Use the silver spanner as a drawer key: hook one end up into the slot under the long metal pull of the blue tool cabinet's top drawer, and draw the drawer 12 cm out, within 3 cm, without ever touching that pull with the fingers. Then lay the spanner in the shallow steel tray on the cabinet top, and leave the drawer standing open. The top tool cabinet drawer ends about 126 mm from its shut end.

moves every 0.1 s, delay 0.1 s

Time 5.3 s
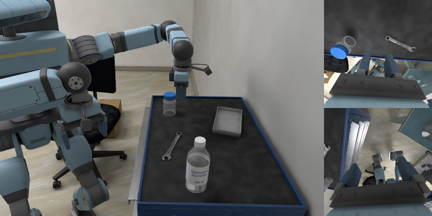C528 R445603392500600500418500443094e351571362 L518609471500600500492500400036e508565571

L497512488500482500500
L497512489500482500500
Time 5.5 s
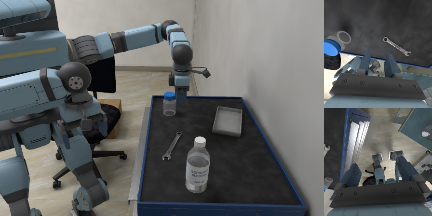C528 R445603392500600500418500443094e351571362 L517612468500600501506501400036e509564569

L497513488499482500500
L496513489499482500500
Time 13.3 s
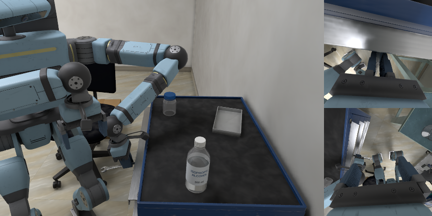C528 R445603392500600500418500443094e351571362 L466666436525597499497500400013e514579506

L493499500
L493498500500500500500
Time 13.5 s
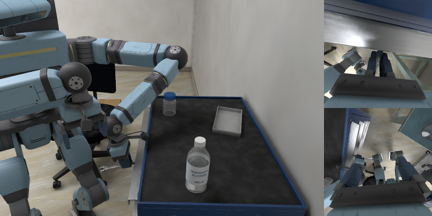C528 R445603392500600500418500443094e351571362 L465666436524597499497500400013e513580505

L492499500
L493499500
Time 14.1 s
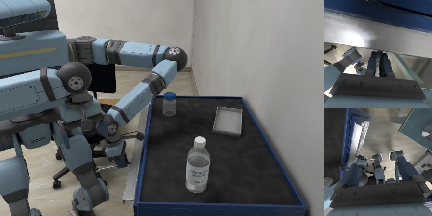C528 R445603392500600500418500443094e351571362 L461666436524597499497500400013e513580503

hold
L495499500e499496495
L488498501
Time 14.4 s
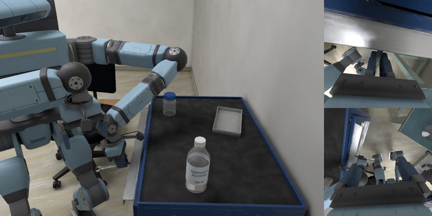C528 R445603392500600500418500443094e351571362 L461666436524597499497500400013e513580502

L478498501
L471498501
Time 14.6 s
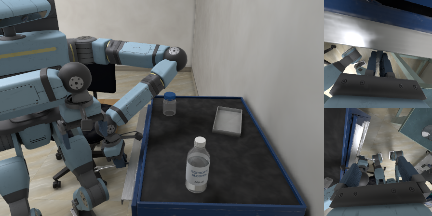C528 R445603392500600500418500443094e351571362 L459666437524597499497500400013e512580501

L466498501
L465498501e490505474
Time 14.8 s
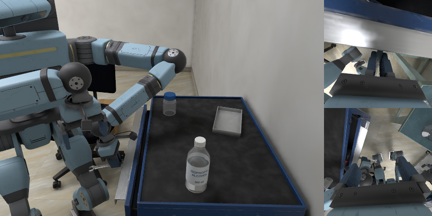C528 R445603392500600500418500443094e351571362 L453666437524597499497500400013e511581497

L467497500e488504473
L469497500e489503475
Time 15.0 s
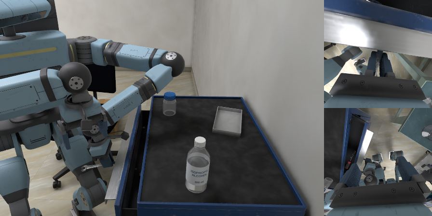C528 R445603392500600500418500443094e351571362 L445666437524597499497500400013e509582491

L475499501500500501500e490505481
L480500501500500502500e495505489
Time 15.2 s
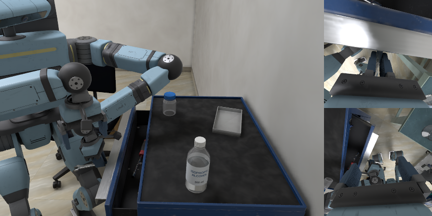C528 R445603392500600500418500443094e351571362 L438666437524597499497500400013e506583486

L484504501500500506500e499508498
L487507500500500510500e501511505
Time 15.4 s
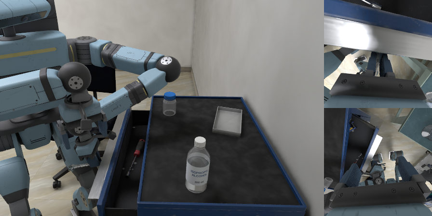C528 R445603392500600500418500443094e351571362 L433666437523597499497500400013e505585483

L485506500500500512500e502509506
L481503501500500512500e501509504
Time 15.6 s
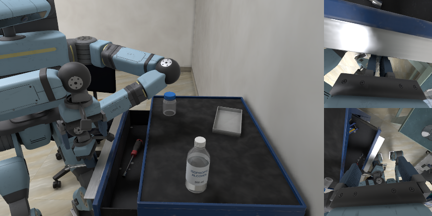C528 R445603392500600500418500443094e351571362 L430667437516599499497500400013e505587484

L483500501500500508500e500507501
L488499501501501505500e500505500
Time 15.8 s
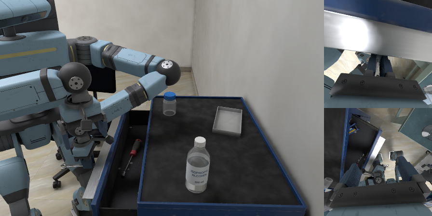C528 R445603392500600500418500443094e351571362 L425668438505600499497500400013e505589485

L494499500
L498500500500500501500
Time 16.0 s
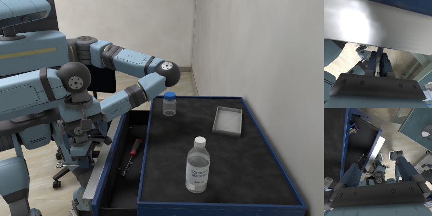C528 R445603392500600500418500443094e351571362 L423668438503600500497500400013e505590485

hold
hold
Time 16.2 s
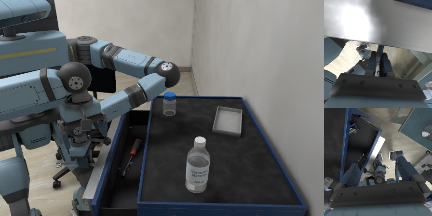C528 R445603392500600500418500443094e351571362 L423668438502600500497500400013e505590485

L496499500
L491498500
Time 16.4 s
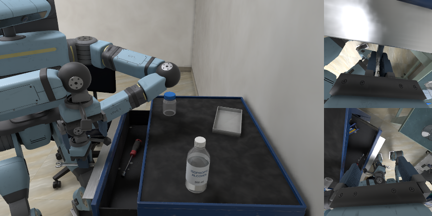C528 R445603392500600500418500443094e351571362 L423668438502600500497500400013e505591484

L486492500500502500500
L485485501500505500500
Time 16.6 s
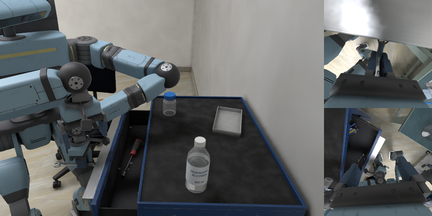C528 R445603392500600500418500443094e351571362 L420667438502600500496500400013e503590482

L489474502500508500500
L496464503500511500500e501476499
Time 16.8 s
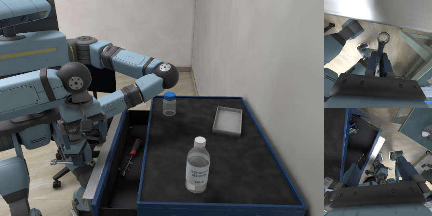C528 R445603392500600500418500443094e351571362 L418664438502600500493500400013e503590480

L507460507500513501500e509469513
L519461511500514501500
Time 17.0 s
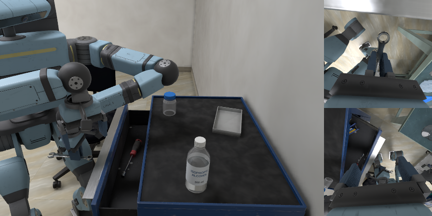C528 R445603392500600500418500443094e351571362 L417654439502600499482500402013e504581482

L530466513500515500500
L538472512500515500500
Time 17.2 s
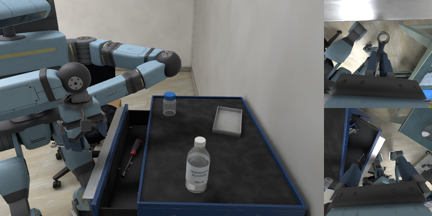C528 R445603392500600500418500443094e351571362 L420647441501600499474499403013e506578486

L545482510500515500500
L550491506500515500500e514492554
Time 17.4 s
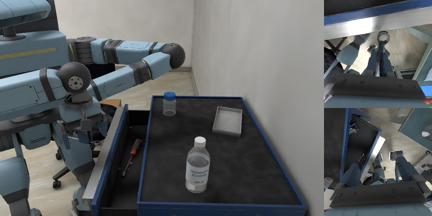C528 R445603392500600500418500443094e351571362 L429641444501600499462499407013e511573497

L553496504500515500500e510492551
L554497503500515499500e507496548
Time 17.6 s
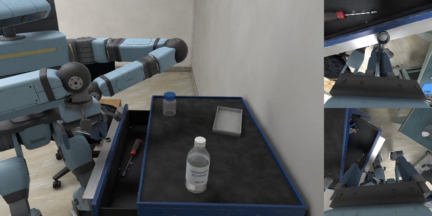C528 R445603392500600500418500443094e351571362 L440639445500600498452499412013e514571509

L553497503500516499500e505500545
L554497503500516500500e502501541
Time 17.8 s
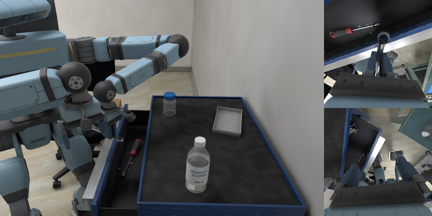C528 R445603392500600500418500443094e351571362 L455638446500600498439499421013e516571525

L554497503500515500500
L554497503500515499500
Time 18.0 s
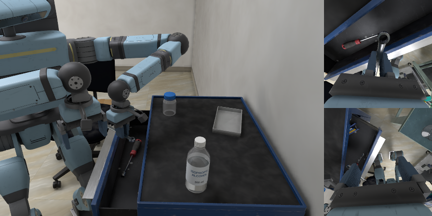C528 R445603392500600500418500443094e351571362 L467637447500600498430498428013e517571534

L554497503500516499500
L554497503500516499500
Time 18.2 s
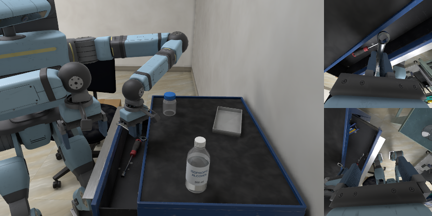C528 R445603392500600500418500443094e351571362 L476637447500600498424499435013e516571538

L553497503499515500500e497500519
L553497503499515500500e498500517
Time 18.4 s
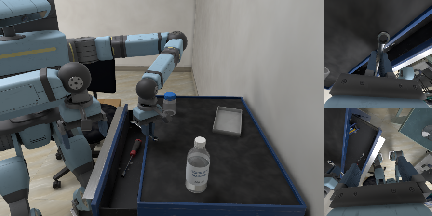C528 R445603392500600500418500443094e351571362 L489636448500600498417499445013e516572543

L554496504500516499500e498500511
L553498505500516499500
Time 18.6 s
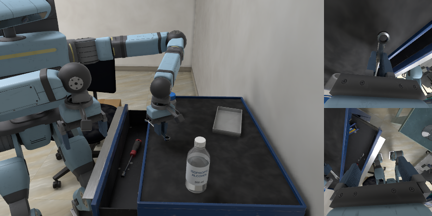C528 R445603392500600500418500443094e351571362 L504635449499600497409498458013e515572548

L551498509500515499500
L550498515500515499500
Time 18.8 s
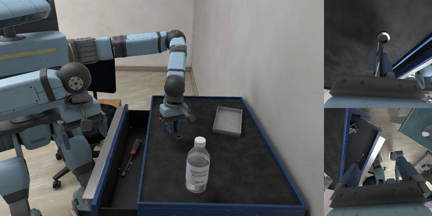C528 R445604392500600500418500443094e351572362 L513635450499600497406498466013e515572550

L548500522499516499500
L547501526499516499500e496501518
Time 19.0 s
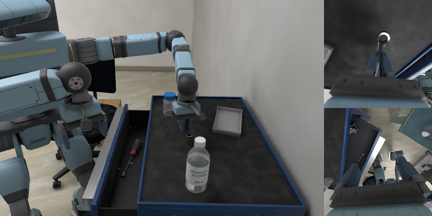C528 R445603392500600500418500443094e351571362 L524634453499600497403498477013e515573553

L546501527500515499500e496499516
L546501526500515499500e497502512
